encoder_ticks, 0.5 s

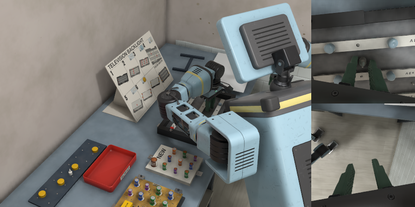R joints 113 55 -59 122 -85 112 8, 439 -261 143, 1 0 -100, 85 -52 1, 36. L joints 115 10 -81 83 80 -96 93, 540 2 27, 0 0 -100, -37 93 0, 23. Torso joints 285. Base. Camera -576 804 1025, 74 -34 -59, -42 -91 1
3338,2670,1375,3432,1085,3321,2134,36,3357,2165,1123,2990,2954,961,3103,23,285,0,0,2048

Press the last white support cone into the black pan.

3339,2670,1375,3432,1085,3321,2134,36,3400,2290,1164,3116,3016,910,3059,23,285,0,0,2048
